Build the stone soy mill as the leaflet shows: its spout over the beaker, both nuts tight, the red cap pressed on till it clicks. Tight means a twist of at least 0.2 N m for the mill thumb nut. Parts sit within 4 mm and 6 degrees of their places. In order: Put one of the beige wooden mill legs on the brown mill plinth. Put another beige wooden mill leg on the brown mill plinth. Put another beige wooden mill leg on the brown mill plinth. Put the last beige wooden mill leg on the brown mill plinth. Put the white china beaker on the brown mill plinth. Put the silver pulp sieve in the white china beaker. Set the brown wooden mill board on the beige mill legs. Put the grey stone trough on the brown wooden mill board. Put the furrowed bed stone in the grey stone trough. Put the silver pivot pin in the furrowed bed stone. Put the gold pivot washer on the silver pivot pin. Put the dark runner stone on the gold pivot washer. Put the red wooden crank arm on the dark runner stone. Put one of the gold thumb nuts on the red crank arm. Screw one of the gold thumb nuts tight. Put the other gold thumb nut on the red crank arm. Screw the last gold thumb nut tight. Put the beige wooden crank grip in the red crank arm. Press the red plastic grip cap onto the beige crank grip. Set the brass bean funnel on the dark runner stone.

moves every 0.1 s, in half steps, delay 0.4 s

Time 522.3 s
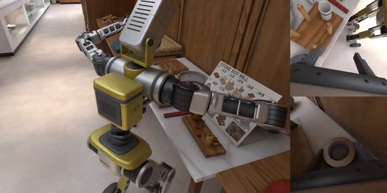C532 R664669454513554583599500485081e605599379 L487609538529587460419500441088e409582529

R499448426501504502500
R498446422
R496448420500502500500
R493450417
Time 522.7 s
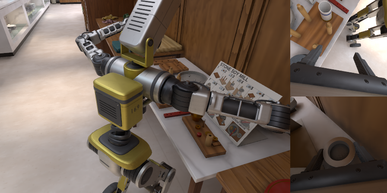C532 R664662448513555583599500484081e604595373 L487609538529587460419500441088e409582529

R485448413500502500500
R478450407
R473450404500502500500
R467450405
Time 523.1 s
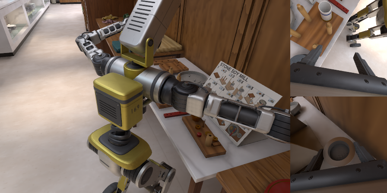C532 R663652432515555582598500482081e597590357 L487609538529587460419500441088e409582529

R450450418500498500500
R429452436498492501500
R406456467498484501500
R388464498498478501500
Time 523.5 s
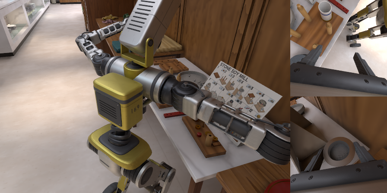C532 R659641412517555582598500480081e585592341 L487609538529587460419500441088e409582529

R380470525496474501500
R380476540497470503500e456496481
R386482553499470502500e468502488
R391486566498472501500
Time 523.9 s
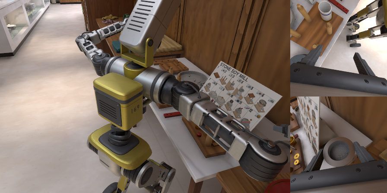C532 R644630398513556582599499485081e569592329 L487609538529587460419500441088e409582529

R403492581498472501500
R415496593501474502500
R430500603502476501500
R437504607502478501500e573498535
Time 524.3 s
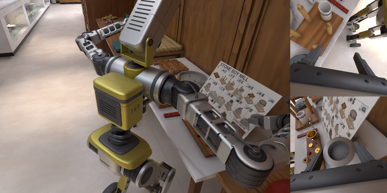C532 R615625407495558581600499507081e558592324 L487608538529587460419500441088e409582529

R442506610501480502500e584502546
R444506610500480500500
R444506610502480499500
R442508608502482501500
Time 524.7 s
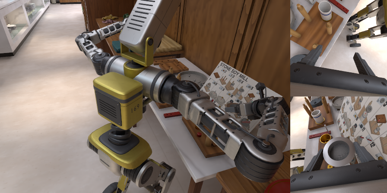C532 R598624428479559578597500526081e564589326 L487609538529587460419500441088e409581529

R439512605502484501500
R438514601502486501500
R438516595502488501500
R437518589502490501500e552506604
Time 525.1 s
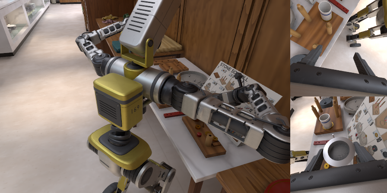C532 R585626452467558574592500540081e583589339 L487608538529587460419500441088e409582529

R434520586502492501500e543500607
R433522584502494499500
R433524582502494499500
R431524582502494501500
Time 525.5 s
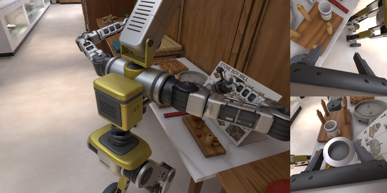C532 R573629471460557571587500549081e599591360 L487609538529587460419500441088e409582529

R431524582502496501500
R432524580502496501500
R443520567501496502500
R459516548e488510565
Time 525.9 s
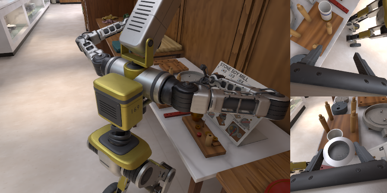C532 R558633489455556570584500554081e607591384 L487609538529587460419500441088e409582529

R480508526502500499500e493500535
Re497502511
hold
R500500500
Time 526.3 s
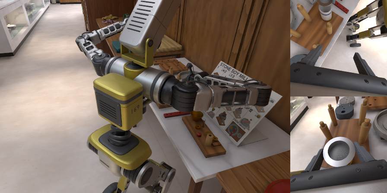C532 R543639507452555568582501557081e606594407 L487609538529587460419500441088e409582529

hold
R500502500
R502512499
R502522499
R502524499
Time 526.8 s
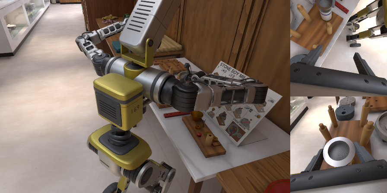C532 R541639509452554569582500557081e605595412 L487609538529587460419500441088e409582529

R502522499
R500522500
R500522500
R500514500
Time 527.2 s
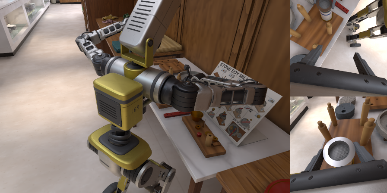C532 R541643509452554569582500557081e605596412 L487609538529587460419500441088e409582529

hold
R499506498498500499500
hold
hold
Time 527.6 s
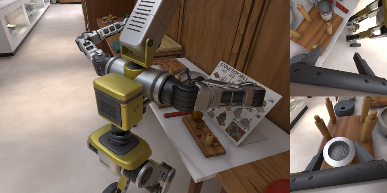C532 R542647509452554569582500557081e605599412 L487609538529587460419500441088e409582529

R499506498498498499516 L517508508497488505463
R499500498 L536516518494476510500e526490514
R502472501 L555526527492462517500e541488520
R505446505496506501460 L566530532491450521500e552490524
R516442523484522508460 L569534534489444521500e556492523
R529452538469536514474e494458533 L567532534489442521500
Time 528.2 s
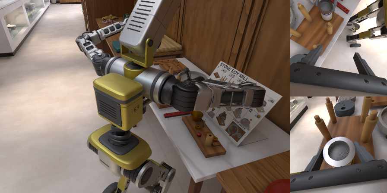C532 R541647509452555568582500558095e605599412 L488609539530587461422499438079e410582529

R532466543461544518500 L564532533490442523500
R531478539459548519500 L564532531488442524500
R531484537459548519500 L566532530490442523500
R531484537459548519500 L564532533490442523500
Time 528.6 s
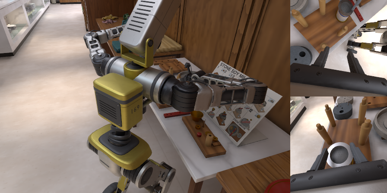C532 R542640510454556568584502555061e605594413 L500615544530588464444486419051e421580534

R528484536459550519500 L564532533489442521500
R528484534459550519500 L564532533489442521500
R528482534459548519500 L568532532490444523500
R528482534459548519500 L571534533489446521500
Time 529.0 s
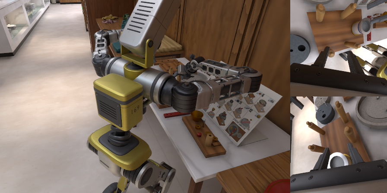C532 R549633519467570563594526520050e602586423 L514622551528591468488471405051e436579538

R528482536459546519500 L559530528494458516500
R527480538463544516500 L542522520497474511500
R523482533472534511500 L521510511499486504500
R519486524482524509500 L507504504
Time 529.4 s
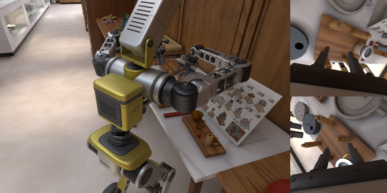C532 R556629527477584549588539474050e595580435 L529629559525593472534465413051e455579539

R510492514491512504500
hold
hold
hold
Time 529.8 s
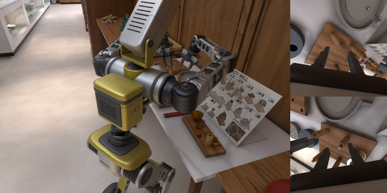C532 R562625535478593529565536433050e583578448 L540634564522594474561466428051e470582536

B499500503
B498500509
B496500519
R500500500 B495500529
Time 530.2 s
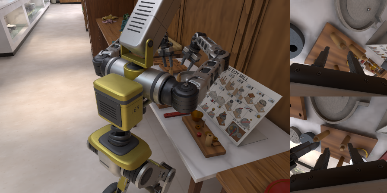C532 R563624537477594526561534428050e580577451 L541635564522594474561466428051e470582536

R498500501 L496500501 B493500538
B491500547
R498500501 B490499555
B489499561
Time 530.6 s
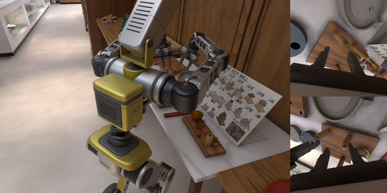C532 R559624539477594525563534430050e578577453 L536634565523594475563466430051e466582535

B488499567
R498500501 B487499572
L498498499 B486499575
B486499577
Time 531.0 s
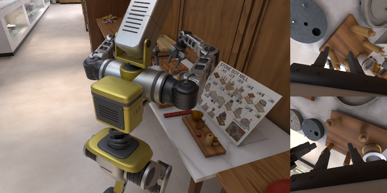C532 R540624546474594522572534440050e571577463 L512634568526594479572466440051e448582528

B486499579
B486499579
B486499577
L500500500 B487499574
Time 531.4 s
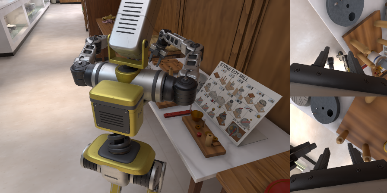C532 R512624550470594517582534454050e556577477 L481634567530594484582466454051e422582513

B487499570
B488499564
B489500558
B491500551
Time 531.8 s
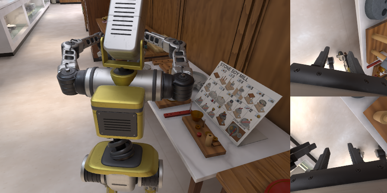C532 R472624547467594508591534478050e536577488 L438634555533594492591466478051e397582491

B493500543
R502500501 L502500501 B494500534
B495500525
R502500499 L502500501 B497500515
